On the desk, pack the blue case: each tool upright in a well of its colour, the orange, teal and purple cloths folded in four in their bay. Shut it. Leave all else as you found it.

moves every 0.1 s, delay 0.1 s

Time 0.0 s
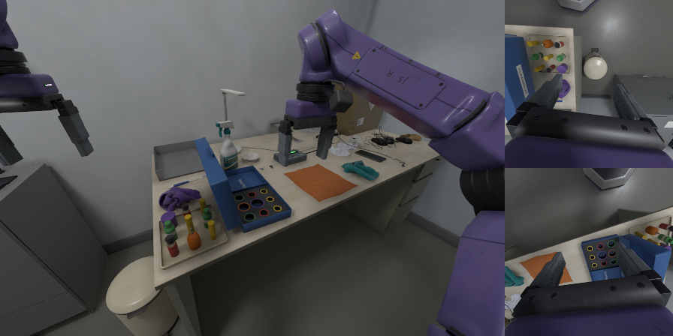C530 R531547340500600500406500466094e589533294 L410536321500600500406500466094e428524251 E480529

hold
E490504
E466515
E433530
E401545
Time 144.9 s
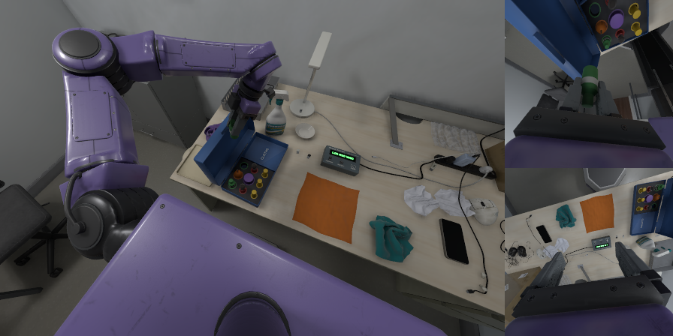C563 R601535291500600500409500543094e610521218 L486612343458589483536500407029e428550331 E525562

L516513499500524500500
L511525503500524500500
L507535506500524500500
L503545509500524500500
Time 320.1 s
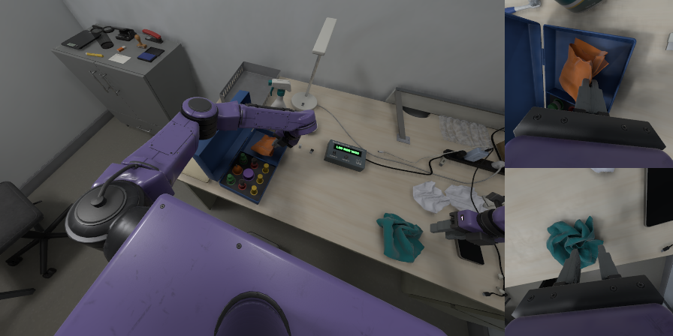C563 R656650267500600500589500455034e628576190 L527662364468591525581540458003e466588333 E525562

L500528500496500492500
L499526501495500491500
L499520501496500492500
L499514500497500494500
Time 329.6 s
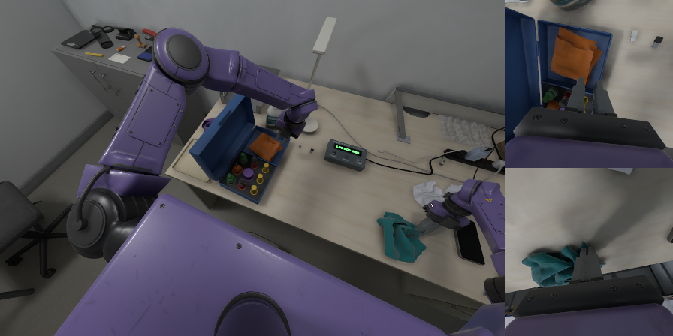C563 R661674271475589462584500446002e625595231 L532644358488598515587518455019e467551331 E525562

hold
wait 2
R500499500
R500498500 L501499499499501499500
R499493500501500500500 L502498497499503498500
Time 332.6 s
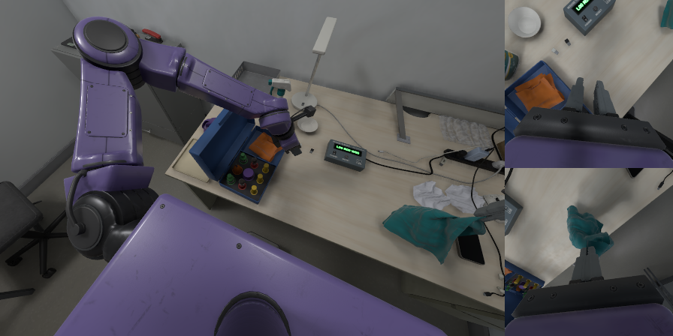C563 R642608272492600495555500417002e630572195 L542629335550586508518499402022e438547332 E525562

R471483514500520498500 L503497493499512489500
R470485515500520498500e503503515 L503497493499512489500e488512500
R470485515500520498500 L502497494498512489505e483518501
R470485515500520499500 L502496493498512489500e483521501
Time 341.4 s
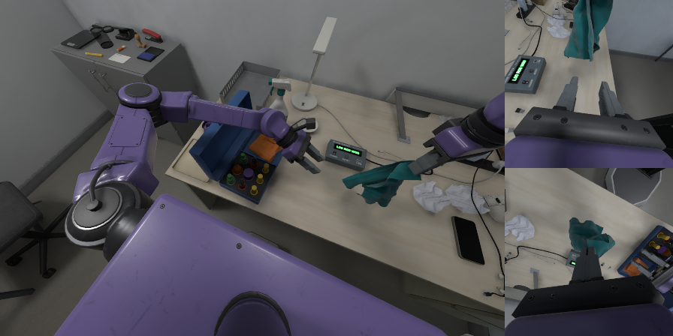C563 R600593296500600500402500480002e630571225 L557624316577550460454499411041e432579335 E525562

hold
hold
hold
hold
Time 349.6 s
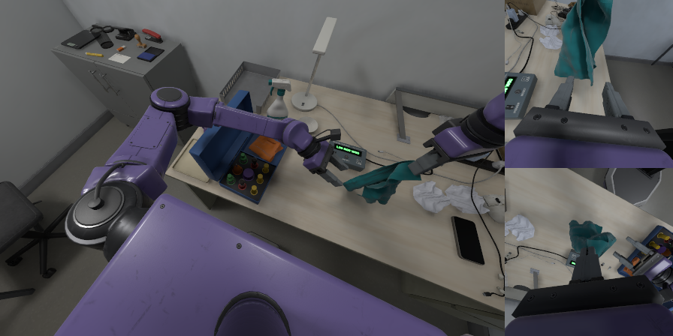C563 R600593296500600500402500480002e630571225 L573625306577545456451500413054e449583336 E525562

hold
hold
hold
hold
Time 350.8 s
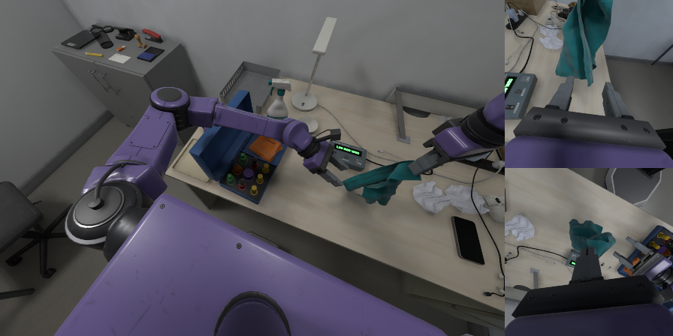C563 R600593296500600500402500480002e630571225 L573625306577545456451500413054e449583336 E525562

hold
hold
hold
hold
hold
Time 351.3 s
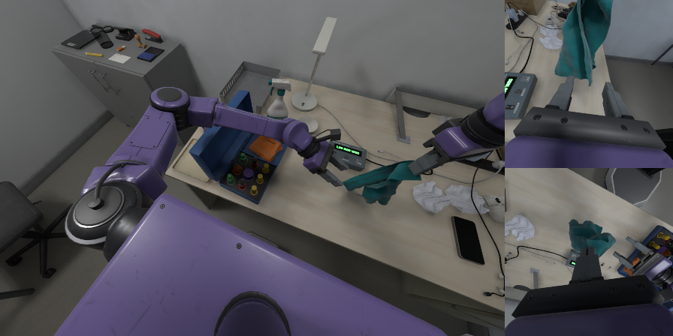C563 R600593296500600500402500480002e630571225 L573625306577545456451500413054e449583336 E525562

hold
hold
hold
hold
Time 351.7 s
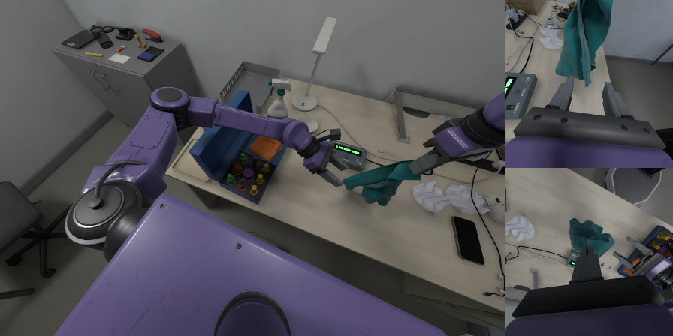C563 R600593296500600500402500480002e630571225 L573625306577545456451500413054e449583336 E525562

hold
hold
hold
hold
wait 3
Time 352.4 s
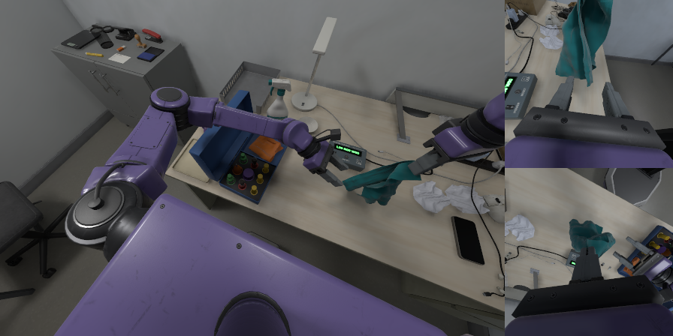C563 R600593296500600500402500480002e630571225 L573625306577545456451500413054e449583336 E525562

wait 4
L500500500499500501500
L501500500498501502500
L503501498494501504500
L504502497490501507500
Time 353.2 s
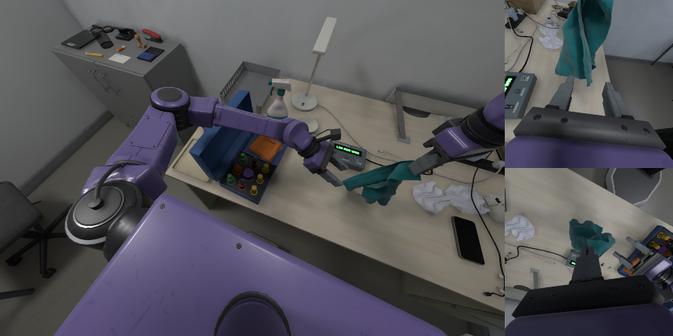C563 R600593296500600500402500480002e630571225 L573625306577546456450499413054e449583336 E525562

L505503495487502510500
L506504496486502512500
L507504495485502512500
L508505494486502511500
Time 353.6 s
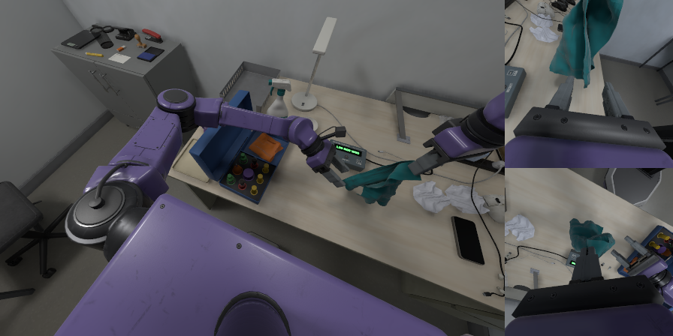C563 R600593296500600500402500480002e630571225 L575626305572547448450483415054e453584336 E525562

L510506492489502509500
L512508490493501506500
L513509488
L513510487
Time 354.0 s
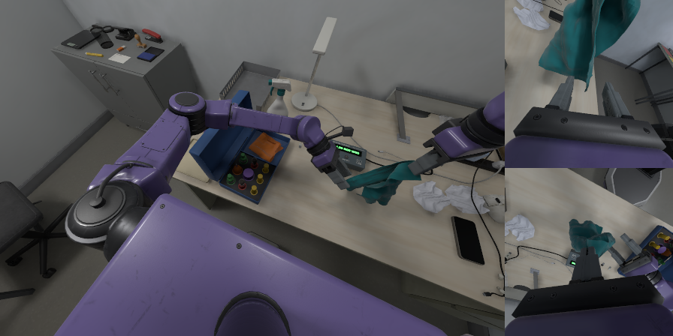C563 R600593296500600500402500480002e630571225 L578628303565547441451467420054e460586335 E525562

L511508490e512502497
L507505494e508501498
Le505500499
L501501499
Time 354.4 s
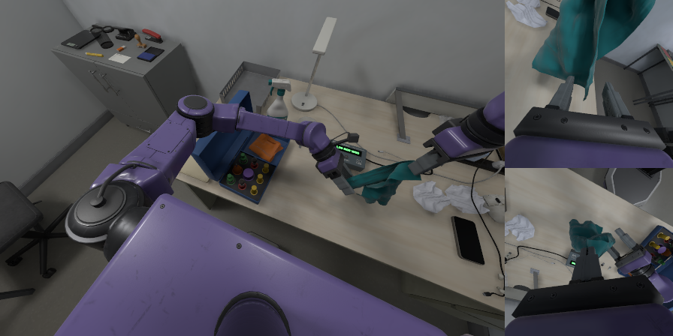C563 R600593296500600500402500480002e630571225 L582631299565547440451465420054e464587334 E525562

hold
hold
hold
L500500500500500500460
L500499500500500500460
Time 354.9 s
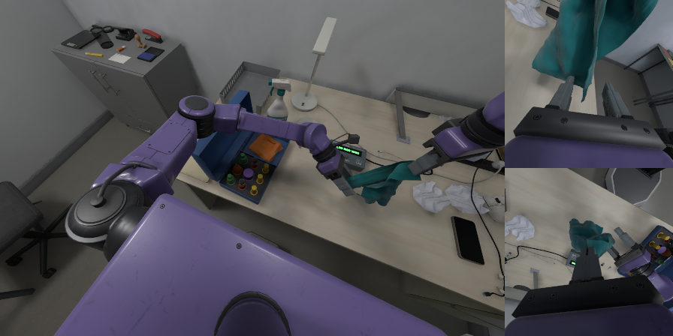C563 R600593296500600500402500480002e630571225 L582631299565547440451465420054e464587334 E525562

L500499500500500500460
L500499500500500500478
hold
L500500500
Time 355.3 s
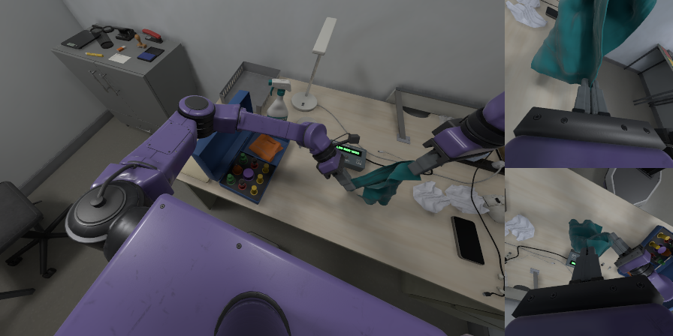C563 R600593296500600500402500480002e630571225 L582631299565547440451465420006e464587334 E525562

hold
hold
hold
hold
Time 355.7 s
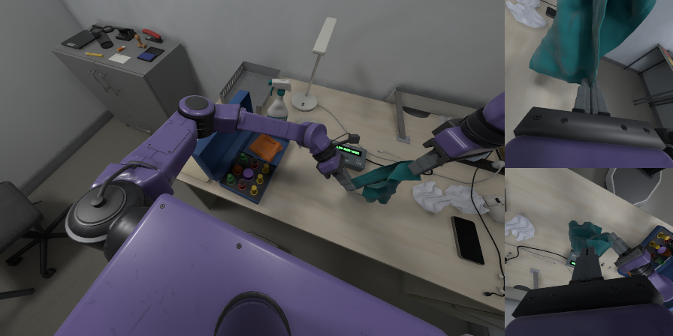C563 R600593296500600500402500480002e630571225 L582631299565547440451465420006e464587334 E525562

hold
hold
hold
hold
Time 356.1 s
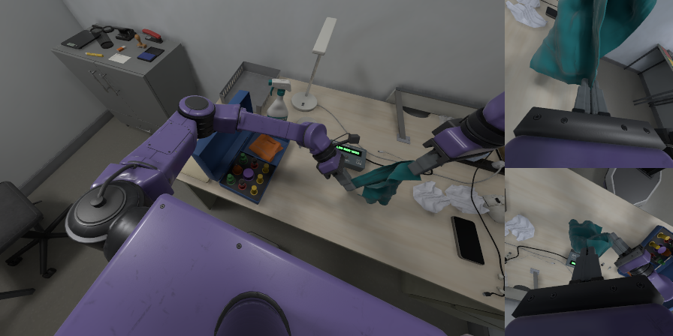C563 R600593296500600500402500480002e630571225 L582631299565547440451465420006e464587334 E525562

hold
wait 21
L499500500
R500500500500499500500 L498499501501500501500
R499502499500496500500 L494497503503500502500
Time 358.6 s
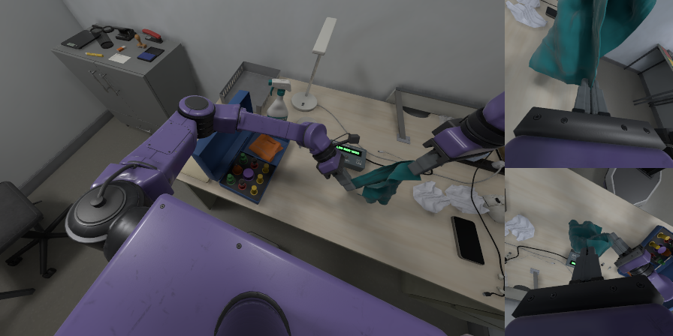C563 R600593296500600500402500480002e630571225 L582631299565547440451465420006e464587334 E525562

R497504499499492500500 L490495505506499503500
R496506498498488499500 L483492507509499505500
R495507497498485499500 L479490509511499506500
R494507497498482499500 L475488511513499508500
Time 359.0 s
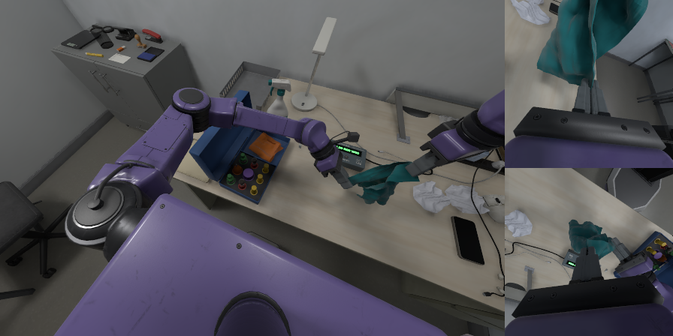C563 R599595296501600498404500471002e630571225 L578629301563554444453469417006e462582335 E525562

R494508497498481499500 L474487513514499508500e485453503
R494508497497480499500 L473486513515499509500
R494509497497480498500 L472486513515500509500
R492509497497480498500 L472486512515500510500
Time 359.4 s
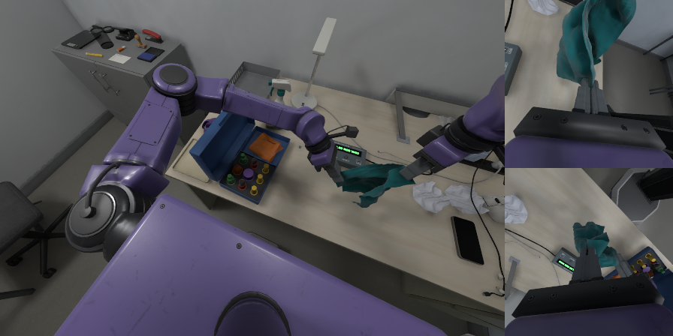C563 R597598295502600496413500451002e630570225 L570625305559567455457479412006e457569336 E525562

R491509497498481498500 L472486511514500512500
R489509498497481498500 L472486509514500513500
R488508498497482497500 L471486507513500515500
R487508499497482497500 L470486506513500516500
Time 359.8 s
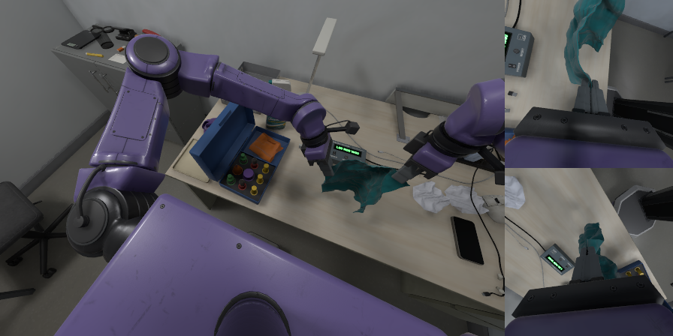C563 R594601294506600494425500434002e630570227 L561621308550580467459488410006e454554334 E525562

R487508499498482497500 L470485506512500516500
R486508499498482497500 L470485506512501517500
R486508499498483497500 L470485505512501517500e502464480
R486508499497483497500 L471485505512501517500
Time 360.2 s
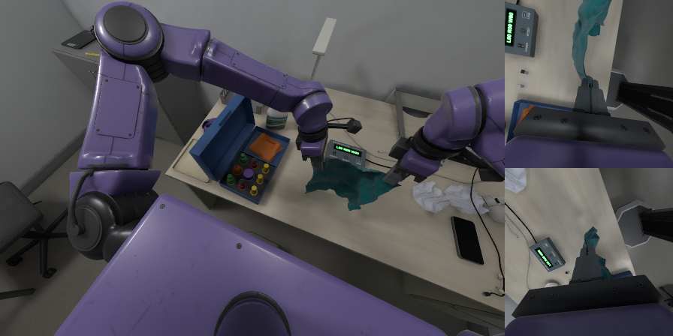C563 R590603294511599493440501420002e629569229 L551616310534591478460493408006e453542330 E525562

R487507499497483497500 L472485504512500516500
R488506499498485497500 L475486504510500514500
R490505499499488497500 L480488503508500511500
R493504499499492498500 L486492502506501508500
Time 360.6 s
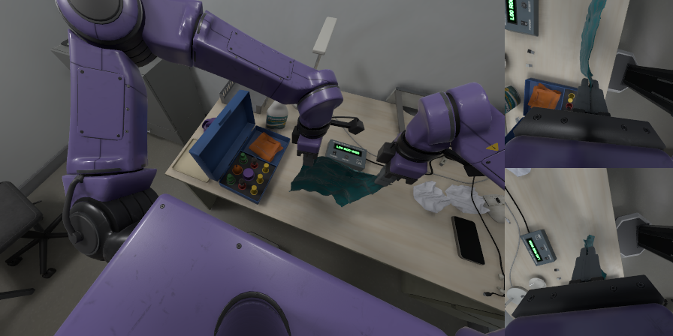C563 R586605294516598492456500410002e628567233 L542611312518598491461498408006e453531323 E525562

hold
L497499501
hold
hold
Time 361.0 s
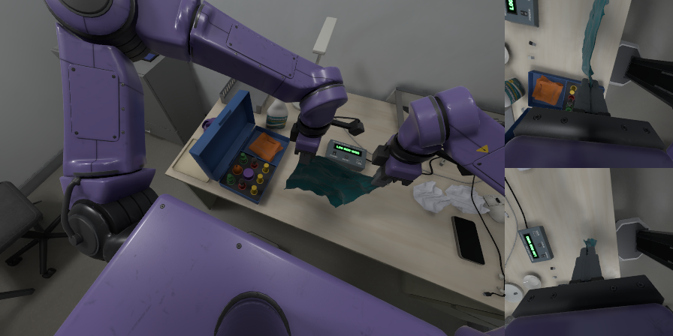C563 R585606293518598492460500408002e628567234 L540609312513599494460500408006e453528321 E525562

hold
hold
hold
hold
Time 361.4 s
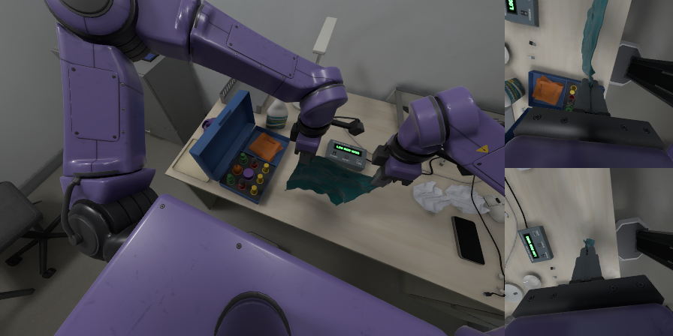C563 R585606293518598492460500408002e628567234 L540609313513599494460500408006e453528321 E525562

hold
hold
hold
hold
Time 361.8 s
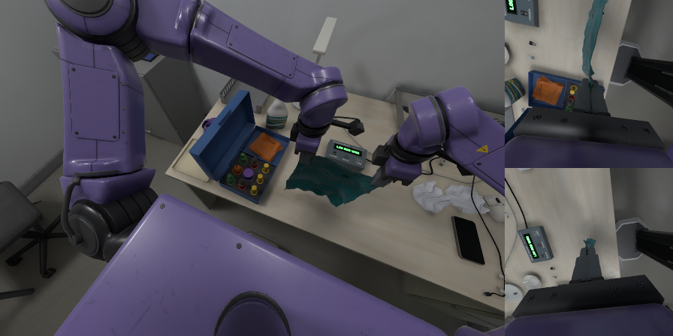C563 R585606293517598492460500408002e628567234 L540609313513599494460500408006e453528321 E525562

hold
hold
hold
hold
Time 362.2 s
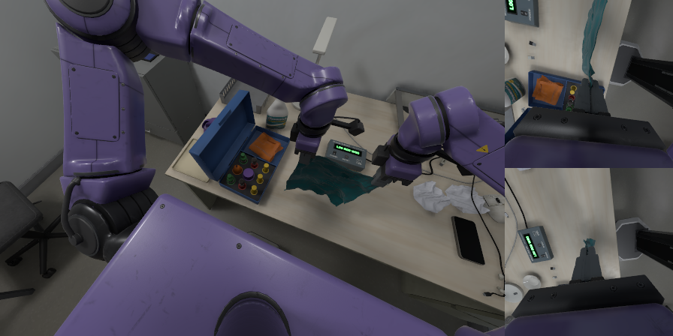C563 R585606293517598492460500408002e628567234 L540609313513599494460500408006e453528321 E525562

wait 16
R500501500 L500501499
R500504498 L500504498
R501511494 L500511494
R502519491 L501519491
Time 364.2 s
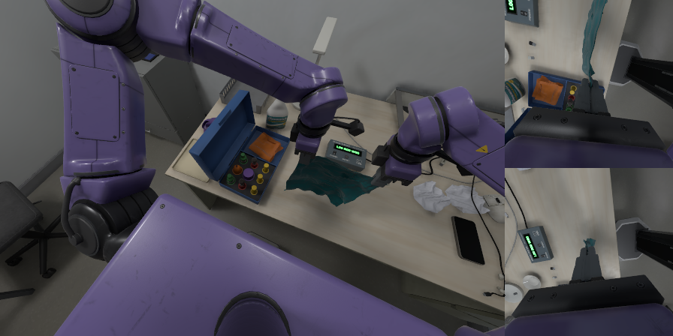C563 R585606293517598492460500408002e628567234 L540610312513599494460500408006e454528321 E525562

R503526490 L502526490
R504530492 L503530493
R505531500 L505531501
R507531510 L506530510
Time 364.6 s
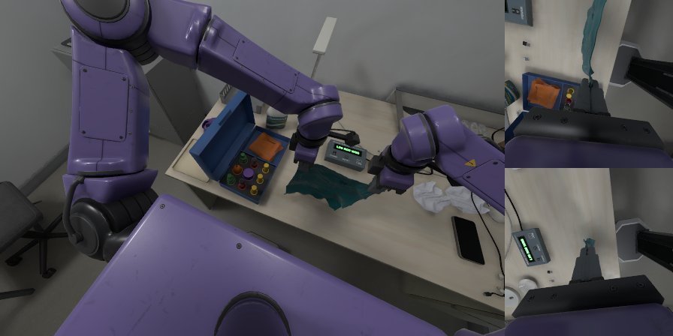C563 R586614291518598492460500408002e629571231 L540617310513599494460500408006e457530322 E525562

R509528519 L508528519
R511525525 L510525525e514515506
R512522528 L512522529
R513520530 L513520530
